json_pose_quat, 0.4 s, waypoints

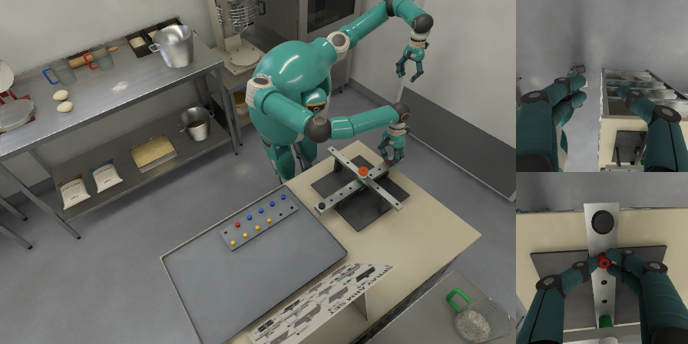R 520 15 87, 8 -3 -100, 99 -12 8, 9, tips 0 -13 145, 12 13 146, -12 13 146. L 340 369 221, 1 0 -100, 99 -14 1, 40, tips 0 29 146, 12 -29 146, -12 -28 146. Base. Camera 892 -880 1099, -53 36 -76, 65 75 -10
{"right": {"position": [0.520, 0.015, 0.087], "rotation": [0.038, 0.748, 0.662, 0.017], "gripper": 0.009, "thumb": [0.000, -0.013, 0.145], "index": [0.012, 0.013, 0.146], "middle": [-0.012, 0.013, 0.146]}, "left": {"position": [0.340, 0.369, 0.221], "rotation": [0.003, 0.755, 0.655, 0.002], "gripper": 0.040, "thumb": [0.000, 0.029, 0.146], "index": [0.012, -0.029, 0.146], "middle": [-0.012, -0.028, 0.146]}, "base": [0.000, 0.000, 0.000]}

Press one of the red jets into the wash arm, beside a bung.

{"right": {"position": [0.520, 0.015, 0.077], "gripper": 0.000, "thumb": [0.000, 0.014, 0.129], "index": [0.012, -0.011, 0.134], "middle": [-0.012, -0.009, 0.135]}, "left": {"position": [0.341, 0.368, 0.221], "rotation": [-0.001, 0.756, 0.655, -0.001], "gripper": 0.041, "index": [0.012, -0.029, 0.147], "middle": [-0.012, -0.029, 0.147]}, "base": [0.000, 0.001, 0.000]}
